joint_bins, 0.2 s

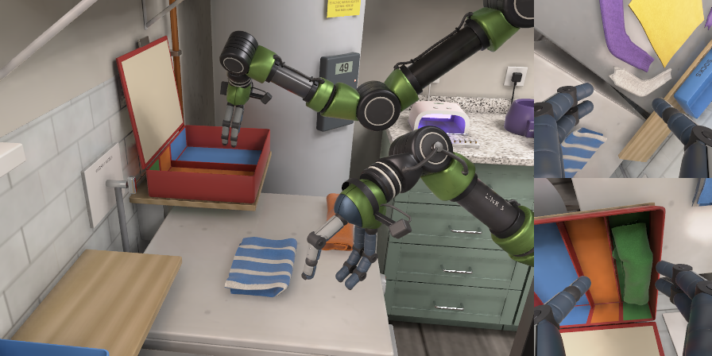R joints -7 44 73 -43 -108 -97, 720 -216 215, 14 1 -99, 0 100 1, 76, tips 0 -47 145, 12 46 147, -12 46 146. L joints -1 -13 139 -41 -69 -145, 463 324 194, 36 31 -88, 68 56 47, 69, tips 0 43 145, 12 -42 147, -12 -43 147. Torso joints 670. Base. Camera 486 921 628, 11 -90 -42, -99 -13 1

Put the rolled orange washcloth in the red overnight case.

128 128 128 128 128 128 155 128 128 128 128 128 128 128 128 128 129 128 128 129 128 128 140 128 128 128 128 128 128 128 128 128 128 126 132 128
